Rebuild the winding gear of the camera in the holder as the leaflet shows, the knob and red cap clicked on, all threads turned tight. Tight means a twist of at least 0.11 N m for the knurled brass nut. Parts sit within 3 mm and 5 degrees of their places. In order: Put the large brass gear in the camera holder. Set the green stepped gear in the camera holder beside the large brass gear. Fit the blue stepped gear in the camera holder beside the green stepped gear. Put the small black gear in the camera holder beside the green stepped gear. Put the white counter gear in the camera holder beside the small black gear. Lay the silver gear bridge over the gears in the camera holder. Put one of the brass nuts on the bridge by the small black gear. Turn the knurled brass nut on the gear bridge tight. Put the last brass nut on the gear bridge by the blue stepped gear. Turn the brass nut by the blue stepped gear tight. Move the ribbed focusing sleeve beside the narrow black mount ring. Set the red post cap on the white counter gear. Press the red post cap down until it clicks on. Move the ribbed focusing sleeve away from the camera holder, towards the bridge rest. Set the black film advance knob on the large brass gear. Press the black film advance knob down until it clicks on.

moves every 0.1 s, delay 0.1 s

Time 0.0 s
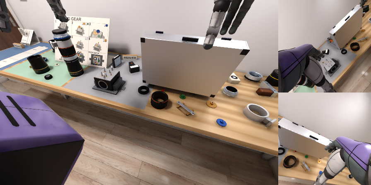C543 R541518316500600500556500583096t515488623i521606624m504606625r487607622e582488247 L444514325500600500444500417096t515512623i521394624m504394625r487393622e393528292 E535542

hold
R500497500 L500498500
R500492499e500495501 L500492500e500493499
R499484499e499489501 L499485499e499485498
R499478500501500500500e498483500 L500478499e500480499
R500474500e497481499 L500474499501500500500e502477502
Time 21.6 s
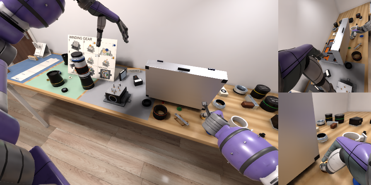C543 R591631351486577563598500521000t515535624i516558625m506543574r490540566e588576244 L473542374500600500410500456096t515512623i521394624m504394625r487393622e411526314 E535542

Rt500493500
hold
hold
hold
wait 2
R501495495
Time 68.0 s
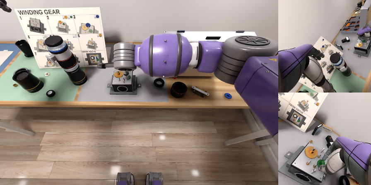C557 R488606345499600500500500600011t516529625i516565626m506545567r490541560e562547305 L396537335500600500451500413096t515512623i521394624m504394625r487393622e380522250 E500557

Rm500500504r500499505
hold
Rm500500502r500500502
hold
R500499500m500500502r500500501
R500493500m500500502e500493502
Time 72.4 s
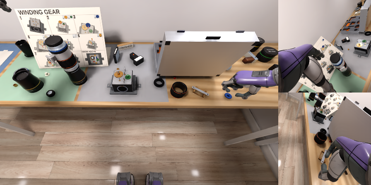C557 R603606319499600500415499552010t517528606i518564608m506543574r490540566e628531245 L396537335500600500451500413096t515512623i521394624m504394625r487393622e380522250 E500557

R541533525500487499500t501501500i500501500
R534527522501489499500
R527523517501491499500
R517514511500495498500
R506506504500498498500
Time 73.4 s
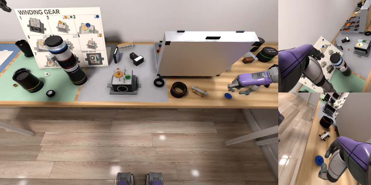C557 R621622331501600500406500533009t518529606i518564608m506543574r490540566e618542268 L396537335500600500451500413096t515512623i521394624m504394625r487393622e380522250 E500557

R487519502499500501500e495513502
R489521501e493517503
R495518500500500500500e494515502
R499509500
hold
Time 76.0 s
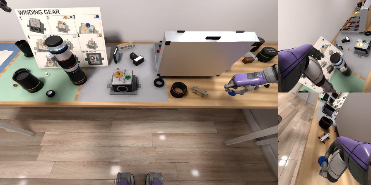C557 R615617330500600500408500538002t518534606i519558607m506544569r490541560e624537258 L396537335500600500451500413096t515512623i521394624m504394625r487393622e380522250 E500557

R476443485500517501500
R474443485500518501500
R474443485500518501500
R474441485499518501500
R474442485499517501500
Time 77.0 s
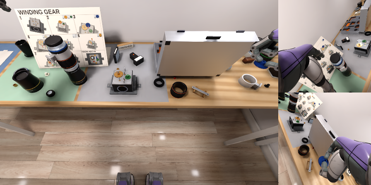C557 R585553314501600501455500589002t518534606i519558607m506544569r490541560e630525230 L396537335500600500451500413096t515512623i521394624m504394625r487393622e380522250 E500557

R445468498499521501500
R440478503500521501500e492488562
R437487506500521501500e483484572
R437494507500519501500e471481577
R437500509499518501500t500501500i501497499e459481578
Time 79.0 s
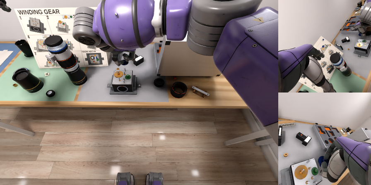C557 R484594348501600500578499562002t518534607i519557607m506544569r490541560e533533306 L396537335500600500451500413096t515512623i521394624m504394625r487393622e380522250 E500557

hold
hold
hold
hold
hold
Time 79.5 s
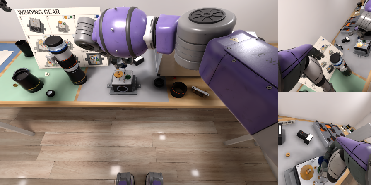C557 R484596349500600500579500561002t518534607i519557607m506544569r490541560e533535305 L396537335500600500451500413096t515512623i521394624m504394625r487393622e380522250 E500557

R499510500e499511498
R499519499e498520497
R499522499
R500521500
R500517500
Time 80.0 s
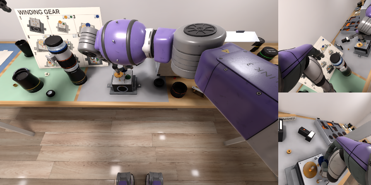C557 R484606349500600500579500561002t518534607i519557607m506544569r490541560e532542304 L396537335500600500451500413096t515512623i521394624m504394625r487393622e380522250 E500557

R500513500
R500510500e499511497
R500510500e500513497
R500507500
hold
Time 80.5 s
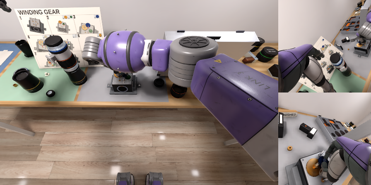C557 R484610349500600500579500561002t518534606i519557607m506544569r490541560e531547303 L396537335500600500451500413096t515512623i521394624m504394625r487393622e380522250 E500557

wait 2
Rt500501500i500499499
Rt500500501i500499500
Rt500499500i500501500
Rt500498500i500502500
Rt500497500i500503500
Rt500496500i500503500
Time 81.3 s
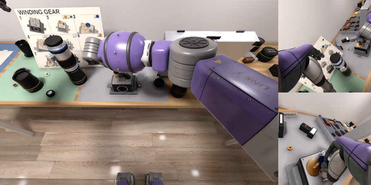C557 R484610349500600500579500561004t518532606i519559607m506544569r490541560e531547303 L396537335500600500451500413096t515512623i521394624m504394625r487393622e380522250 E500557

Rt500496500i500503500
Ri500503500
hold
Rt500501500
R500492500t500502500i498502501m500499506r500499506
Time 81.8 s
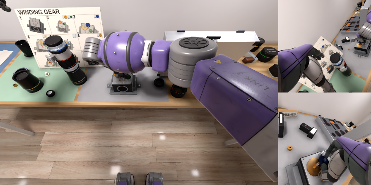C557 R484610349500600500579500561010t518528606i519563607m506544569r490541560e531547303 L396537335500600500451500413096t515512623i521394624m504394625r487393622e380522250 E500557

R500480500i499499500m500499505r500499505
R500470500500498500500i499500500m500500504r500499505
R500465500500495500500
R500463500500485500500r500500501
R500464500500472500500e531474508
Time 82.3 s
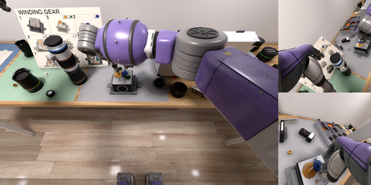C557 R484595349500600500572500569008t518530606i518563607m507544574r490540566e536540306 L396537335500600500451500413096t515512623i521394624m504394625r487393622e380522250 E500557

R501464501500463500500e538472508
R501465500499460500500e539474505
R500468500499462500500e537480501
R500469500500465500500e533482499
R500478500500474500500e525488498
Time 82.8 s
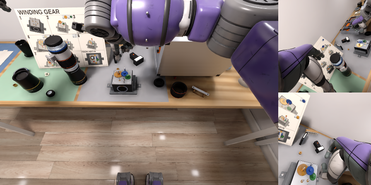C557 R484576349500600500510500599008t518530606i518563607m507544574r490540566e556527308 L396537335500600500451500413096t515512623i521394624m504394625r487393622e380522250 E500557

R500490500500488500500
hold
hold
hold
hold
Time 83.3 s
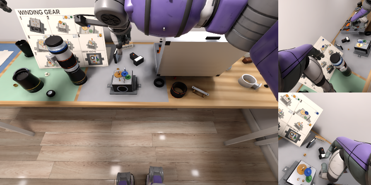C557 R484574349500600500500500600008t518530606i518563607m507544574r490540566e559526308 L396538335500600500451500413096t515512623i521394624m504394625r487393622e380522250 E500557

B500499500
B505495500
B513488500
B522480500
R503502504499499501500 B528473500
B531470500
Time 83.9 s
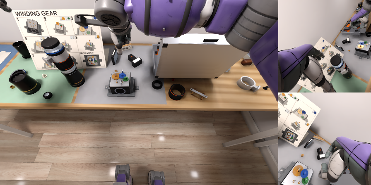C557 R484574349500600500499500600008t518530606i518563607m507544574r490540566e559526308 L396538335500600500451500413096t515512623i521394624m504394625r487393622e380522250 E500557

R501500500 B531471500
B526476500
B519483500
B510491500
hold
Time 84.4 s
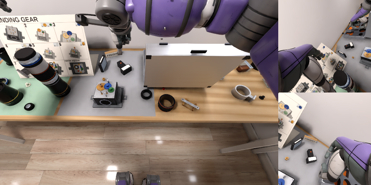C557 R484574349499600500499500600008t518530606i518563607m507544574r490540566e559526307 L396538335500600500451500413096t515512623i521394624m504394625r487393622e380522249 E500557

hold
hold
hold
hold
hold
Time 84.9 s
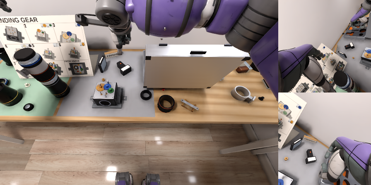C557 R484574349500600500499500600008t518530606i518563607m507544574r490540566e559526308 L396538335500600500451500413096t515512623i521394624m504394625r487393622e380522250 E500557

hold
hold
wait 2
Rt500499502i500501502
Rt501492510i498511512
Rt501477517i496527517
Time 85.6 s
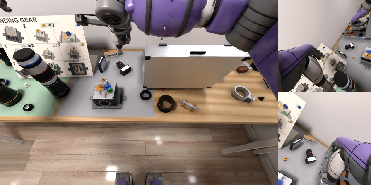C557 R484574349500600500499500600012t518528610i517567612m507544574r490540566e559526308 L396538335500600500451500413096t515512623i521394624m504394625r487393622e380522250 E500557

Rt497465514i498536512
Rt498472507i500528503
Rt498483501
Rt499492499
Ri500502500
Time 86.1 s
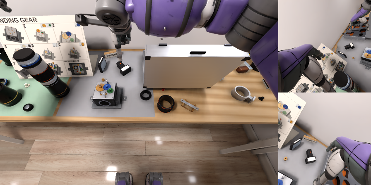C557 R484574349500600500499500600068t516491624i515604624m507544574r490540566e559526308 L396538335500600500451500413096t515512623i521394624m504394625r487393622e380522250 E500557

Rt499497499
hold
hold
R502499501500501500500t500502500i500499500
R515494507500505500500t500511502i500494502
R531488515500510500500t500516501i500489501
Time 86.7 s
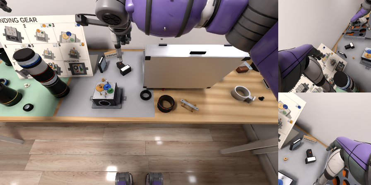C557 R487573350500600500502500600067t515492624i515604624m507544574r490540566e561526308 L396538335500600500451500413096t515512623i521394624m504394625r487393622e380522250 E500557

R543484521500514500500t500514500i500485501
R551481524500516499500t500511500i500488500e525489494
R555480524500517499500t500511500i500489500e525487493
R556482523500518500500t500514500i500488500e524490493
R557485519500518500500t500513500i500488500e524493492
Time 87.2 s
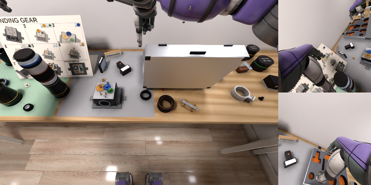C557 R514563363500600500531500595035t515514624i515583625m507544574r490540566e574521305 L396538335500600500451500413096t515512623i521394624m504394625r487393622e380522250 E500557

R559486515500518500500t500510500i500488500e524494491
R561488509500518500500t500508500i500488500e526495489
R563493505500519499500t500501500i500495500e526498488
R562496501500518499500t500503499i500495499m500500499r500500498e527499486
R562497498500518500500t500501500i500497500m500500501r500500499e528499484
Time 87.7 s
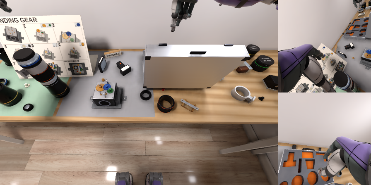C557 R547558368500600500562500579017t515524624i515569625m507544574r490540566e588519298 L396538335500600500451500413096t515512623i521394624m504394625r487393622e380522250 E500557

R564499495500518500500t500503500i500497500m500500501e528501483
R562499494500518499500t500503500r500500501e525502483
R562499494500518499500t500503499i500496499m500500499r500501500e523501482
R562501493500518499500t500501500i500499500m499500500r500500501e521500482
R562503492500518500500t500501500i500498500r499500500
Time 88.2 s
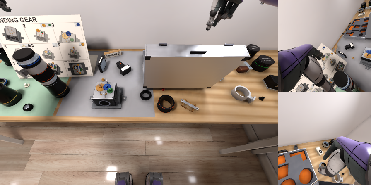C557 R581558365500600500584500554011t515528624i515564625m506544574r490541566e602519289 L396537335500600500451500413096t515512623i521394624m504394625r487393622e380522250 E500557

R563507491500519500500t500502500i500498500m500500498r500500498
R559513489500519499500t500501500i500501500m501500500r500500501
R558518487500519499500m500500501r500500501
R554526484500519500500r500500501e513509486
R550532482500520500500e511510487
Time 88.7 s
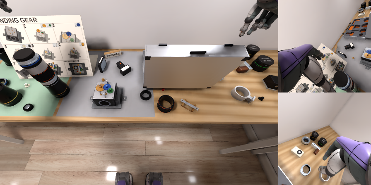C557 R613566359499600500598501520011t515529624i516565625m506543574r490540566e610524281 L396538335500600500451500413096t515512623i521394624m504394625r487393622e380522250 E500557

R545538480500519499500e510513488
R541542479500518499500
R537545478500518500500
R535547477500518500500
R534548477500518499500
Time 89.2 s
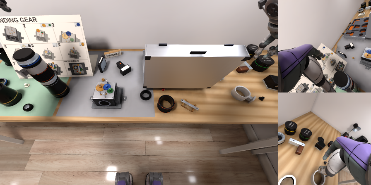C557 R635589347499600500599501485011t515529624i516565625m506544575r490540566e614532276 L396537335500600500451500413096t515512623i521394624m504394625r487393622e380522250 E500557

R534548477500518499500
R532545478500517500500
R531543479500516500500e492516506
R527538482500514500500
R520527487501510499500
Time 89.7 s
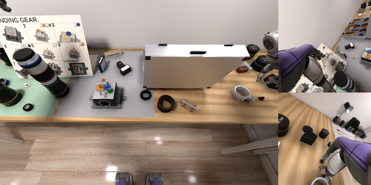C557 R653614336499600500590500455011t515529624i516565625m506544575r490540566e611542278 L396538335500600500451500413096t515512623i521394624m504394625r487393622e380522250 E500557

R510515492500505499500
R503504498500502500500
hold
hold
hold
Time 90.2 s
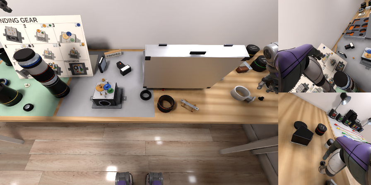C557 R656617334500600500587500451011t515529624i516565625m506544575r490540566e610545279 L396538335500600500451500413096t515512623i521394624m504394625r487393622e380522250 E500557

hold
R503506494
R506512487
R507515485
R506514488
R504513492
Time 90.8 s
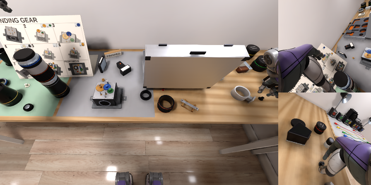C557 R658623329500600500587500451011t515529624i516565625m506544575r490540566e612547275 L396538335500600500451500413096t515512623i521394624m504394625r487393622e380522250 E500557

R502512496
R500508499
hold
hold
hold
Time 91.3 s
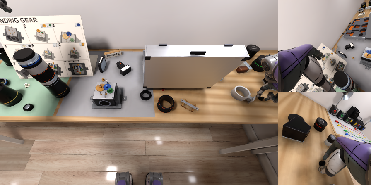C557 R659627328500600500587500451011t515529624i516565625m506544575r490540566e611548275 L396538335500600500451500413096t515512623i521394624m504394625r487393622e380522250 E500557

Rt500504500i500496500
hold
Ri500496500
Rt499503500i500496500
Rt499503500i500496500
Ri500495500
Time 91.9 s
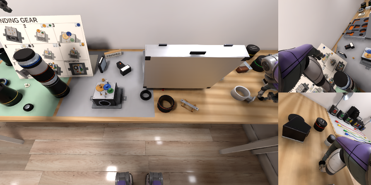C557 R659627328500600500587500451003t515534624i516560626m506544575r490540566e611548275 L396538335500600500451500413096t515512623i521394624m504394625r487393622e380522250 E500557

Ri500497500
Rt501503499i501496499m500500499
Rt501507498i501494497m500500497r500500497
hold
Rt501508498i501493498m500500497r500500497
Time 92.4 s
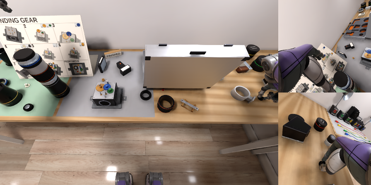C557 R659627328500600500587500451001t515534624i516557625m506544572r490540563e611548275 L396538335500600500451500413096t515512623i521394624m504394625r487393622e380522250 E500557

Rm500500497r500500497
Rm500500497
Rm500500497r500500497
hold
R499492500500499499500m500500497r500501498
R498479500500498499500
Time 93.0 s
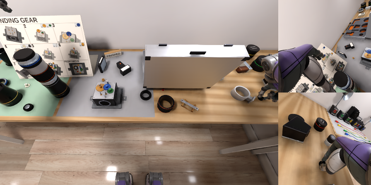C557 R658625328501600500587500451001t515535624i516557625m506544568r490541559e612547275 L396538335500600500451500413096t515512623i521394624m504394625r487393622e380522250 E500557

R493467502500492500500m500500497r500501498
R484460504500480501500
R476457505500472500500
R470453506500467500500
R467451507499463501500
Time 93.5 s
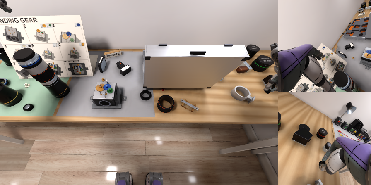C557 R651606330501600500598499482001t515535624i516557626m506544565r490542557e623536259 L396538335500600500451500413096t515512623i521394624m504394625r487393622e380522250 E500557

R466450507499462501500
R467450507500462501500
R467450508500462501500
R467450508500462501500
R466450508500462501500
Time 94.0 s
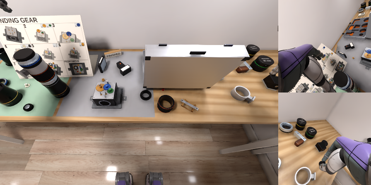C557 R631576334501600500583499556001t515535624i516557626m506544565r490542557e628528245 L396538335500600500451500413096t515512623i521394624m504394625r487393622e380522250 E500557

R467450507500462500500
R468450507500462500500
R468451508500463501500
R469453508499465501500
R471457507499467501500e498491515
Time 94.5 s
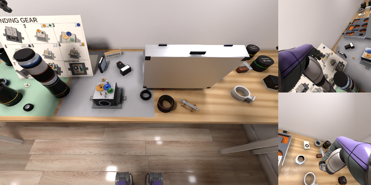C557 R615552337501600501534499594001t515535624i516557626m506544565r490542557e628525245 L396538335500600500451500413096t515512623i521394624m504394625r487393622e380522250 E500557

R477464505500473501500e498491513
R484474504500481500500e498494511
R492489502500490500500e499497507
hold
R501500500
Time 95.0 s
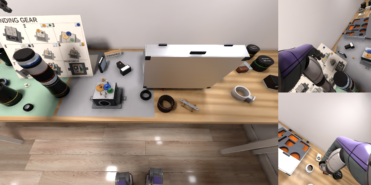C557 R606538338500600501497499600001t515535624i516557626m506544565r490542557e627521249 L396538335500600500451500413096t515512623i521394624m504394625r487393622e380522250 E500557

hold
hold
B500503500
B500507500
B500511500
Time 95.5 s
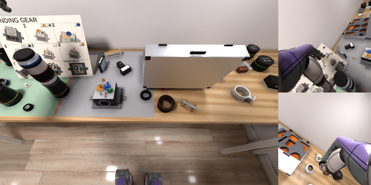C557 R606538339500600501498499600001t515535624i516557626m506544565r490542557e626521250 L396537335500600500451500413096t515512623i521394624m504394625r487393622e379522250 E500557

B500515500
B500519500
B500522500
B500525500
B501528500
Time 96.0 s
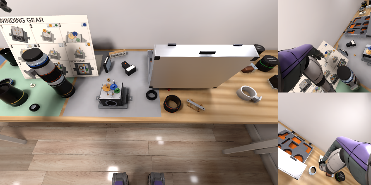C557 R606538339500600501498499600001t515535624i516557626m506544565r490542557e625521249 L396537335500600500451500413096t515512623i521394624m504394625r487393622e378522250 E500557

B501530500
R499500500 B500532500
B500535500
B500536500
B501537500
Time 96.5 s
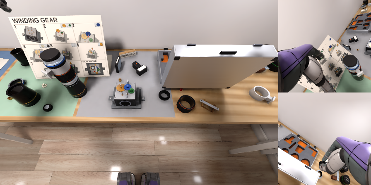C557 R606538338500600501498499600001t515535624i516557626m506544565r490542557e627521250 L396538335500600500451500413096t515512623i521394624m504394625r487393622e380522250 E500557

B501539500
B501538500
B500538500
B500537500
B500537500
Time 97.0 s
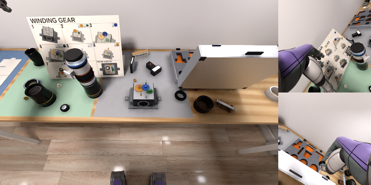C557 R606538338500600501498499600001t515535624i516557626m506544565r490542557e625521249 L396538335500600500451500413096t515512623i521394624m504394625r487393622e378522250 E500557

B501536500
B501534500
B500531500
B500529500
B500525500
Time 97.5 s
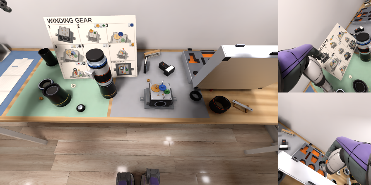C557 R606538338500600501498499600001t515535624i516557626m506544565r490542557e626521249 L396538335500600500451500413096t515512623i521394624m504394625r487393622e379522250 E500557

B500523500
B500519500
B501516500
B500512500
B500508500
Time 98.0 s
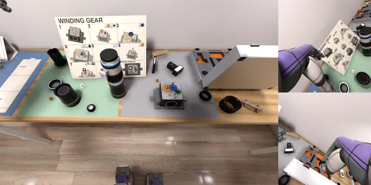C557 R606538338500600501498499600001t515535624i516557626m506544565r490542557e627521249 L396538335500600500451500413096t515512623i521394624m504394625r487393622e380522250 E500557

hold
hold
hold
hold
hold
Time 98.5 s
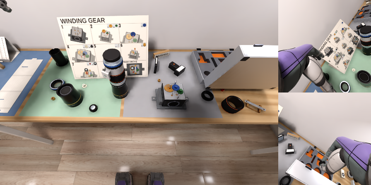C557 R606538338500600501498499600001t515535624i516557626m506544565r490542557e627521249 L396537335500600500451500413096t515512623i521394624m504394625r487393622e380522250 E500557

R497499499500499500500
R484498496500495500500
R468497491499491500500
R453500487499487500500
R446507486500484500500
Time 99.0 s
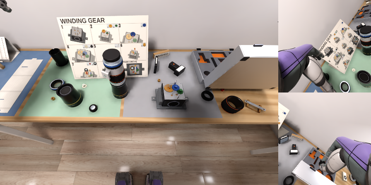C557 R596537336500600500488500599001t515535624i516557626m506544565r490542557e627521250 L396538335500600500451500413096t515512623i521394624m504394625r487393622e380522250 E500557

R449521487500482500500
R454534487500482500500
R459543488500482501500
R462548490500482501500
R465550491499483501500
